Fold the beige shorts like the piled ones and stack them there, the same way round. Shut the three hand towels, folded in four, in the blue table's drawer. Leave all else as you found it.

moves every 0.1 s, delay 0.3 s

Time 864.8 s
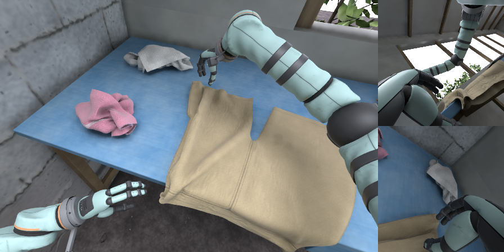C549 R516585377499600501452498588037t513514605i518565606m503564605e576559303 L471609289583547531456588484065t513500605i518422605m504422605e375587227 E491534

R498511517 L518503506
R499510516 L518502506i500498500
R499508513 L517501505t500501500
R498506510 L515499504
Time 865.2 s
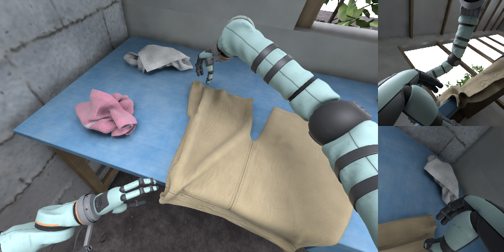C549 R515590386498600501452498588037t513514605i518565606m503564605e567559305 L478612292583546531456589484070t513502604i518420605m504419605e380593231 E491534

R498505508 L513499504
R498504507 L512499504
R498504506 L511498503
R499503505 L510498503
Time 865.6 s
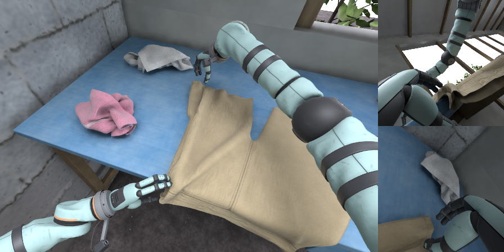C549 R514595392498600501452498588037t513514605i518565606m503564605e559558306 L486612294583547531456588484072t513503604i518418605m504419605e384597235 E491534

R499502503 L509498503
R498502502 L509498503
L507499502
L504499500
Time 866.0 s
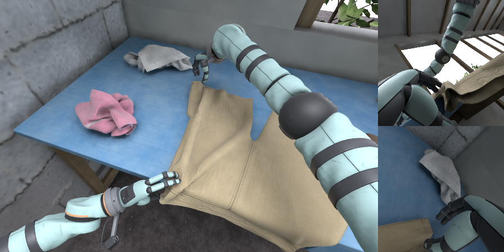C549 R514597396498600502452498588037t513514605i518565606m503564605e553556307 L490613296583547531456588484073t513503604i518418605m504419605e387599238 E491534

R501498497
hold
hold
hold
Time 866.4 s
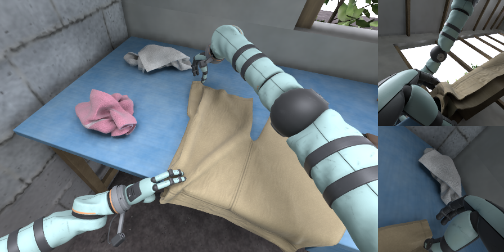C549 R513598397499600502452498588037t513514605i518565606m503564605e550555307 L493612297583547532456588484073t513503604i518418605m504419605e388599239 E491534

hold
R501498496
R501497495
hold
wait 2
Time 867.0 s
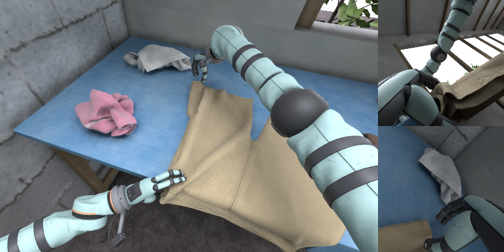C549 R513597397499600502452497588037t513514605i518565606m503564605e551555307 L493612297583547532456588484073t513503604i518418605m504419605e388599239 E491534

L500496499t500499500i500502500m500501500
L499492498t501483501i499512501m500506500
L498491497t502465498i499523500m500512499
L499491496t503453491i499531497m500518499
L498491495t503460486i499528493m500518497
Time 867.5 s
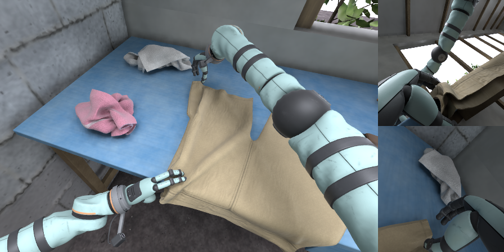C549 R513597396499600502452498588037t513514605i518565606m503564605e551555307 L493612297583547532456588484071t513503605i518419605m504419605e388599239 E491534

L498491495t502469485i500522492m500519497
L497487493t500479491i500508497m500509499
L496486491t499492498i501496502m500500502
L494485490t499504499i501484504m500491503
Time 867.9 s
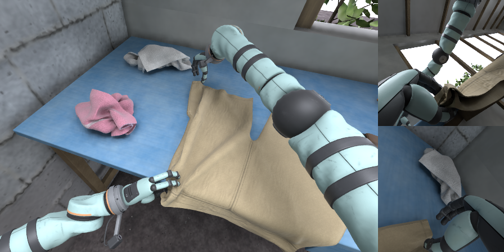C549 R513598396499600502452498588037t513514605i518565606m503564605e551555306 L492610295582547532456588483022t515478605i517449603m504438603e386598238 E491534

R500498494 L495493493t498515503i501486504m500496502
L498498498t499514503i500491502m500497501
L499500500t500503501i500501500m500502500
L499500499t500494500i500502500m500501500
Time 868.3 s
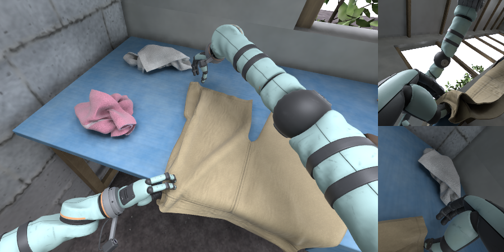C549 R513597396499600502452497588037t513514605i518565606m503564605e551555307 L490606293583547532456588484013t514470602i518447603m504441604e384596237 E491534

Lt501485497i500507498m500503499
L499499497t500496500i500504500m500504500
L499500498t500497500i500503500
L499501499i500501501m500504501
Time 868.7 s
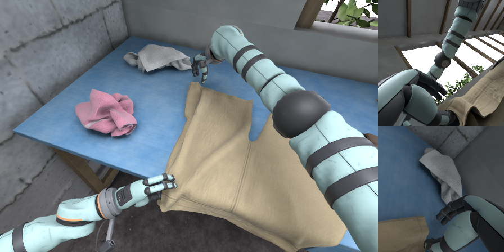C549 R513598396499600502452498588037t513514605i518565606m503564605e551555306 L489606293583547532456588484026t513479604i518441605m504440605e383596236 E491534

L499501499t500498501i500503501m500504501
L499501498t500497500i500504500m500505500
L499501498t500496500i500505500m500505500
L499500499t500495500i500506500m500506500
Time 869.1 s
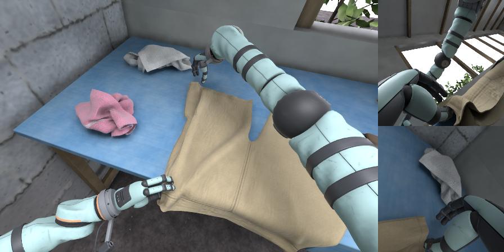C549 R513598396499600502452498588037t513514605i518565606m503564605e551556307 L489607292583547532456588484017t513474604i518445605m504444605e383596235 E491534

Lm500505500
L500499499t500496500i500505500m500506500
Lt500495500i500506500m500506500
Lt500495500i500506500m500506500
